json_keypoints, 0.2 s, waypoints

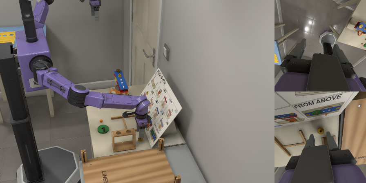R 526 -540 59, 0 0 -100, -13 -99 0, 43. L 499 308 434, 0 0 -100, 0 -100 0, 94. Base. Camera 35 -1701 1227, 30 76 -57, 93 -35 3
{"right": {"points": [527.0, -539.7, 179.4, 530.5, -508.3, 59.4, 522.4, -570.9, 59.4]}, "left": {"points": [499.1, 308.4, 553.5, 499.2, 251.5, 433.5, 499.2, 365.5, 433.6]}, "base": [0.0, 0.0, 0.000]}

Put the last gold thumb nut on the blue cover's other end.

{"right": {"points": [526.3, -541.8, 158.5, 530.7, -510.9, 38.4, 522.7, -573.5, 38.6]}, "left": {"points": [499.3, 309.1, 553.1, 499.3, 252.1, 433.1, 499.2, 366.1, 433.1]}}
